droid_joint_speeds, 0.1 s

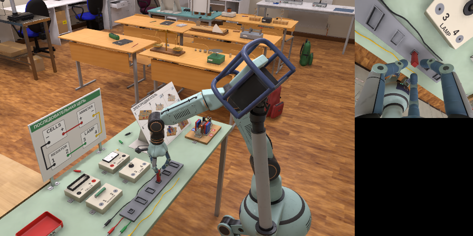R joints -28 11 95 -7 64 109, 413 211 106, -1 -1 -100, 20 -98 1, 31, tips 0 -23 147, 21 12 147, -21 12 146. Torso joints 120. Base. Camera -204 1185 1054, 40 -76 -51, -88 -47 1

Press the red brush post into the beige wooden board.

[0.01, 0.02, 0.07, -0.05, -0.11, 0.11, 0.78, 0.000, 0.000, 0.000, 0.000, 0.000, 0.000, 0.000, 0.000, 0.000, 0.000, 0.000, 0.000, 0.00]
